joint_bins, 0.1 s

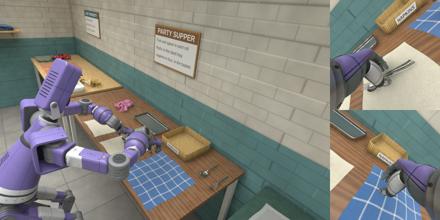R joints 118 56 -88 99 -120 63 -130, 612 -242 88, 0 0 -100, 100 0 0, 26, tips 15 26 124, 23 67 125, 6 67 125, -10 41 66. L joints 111 24 -90 102 42 -81 78, 565 9 29, 0 5 -100, -100 4 0, 32, tips 15 -23 125, 24 -70 126, 6 -70 125, -10 -40 66. Torso joints 341. Base. Camera -7 -1060 937, 57 68 -46, 79 -61 7

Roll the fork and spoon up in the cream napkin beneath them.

128 126 128 129 127 129 130 80 128 126 127 128 130 128 128 130 128 128 128 128 131 128 131 128 131 124 128 86 128 128 128 128 128 128 128 128 128 128 128 128 128 128 128 128
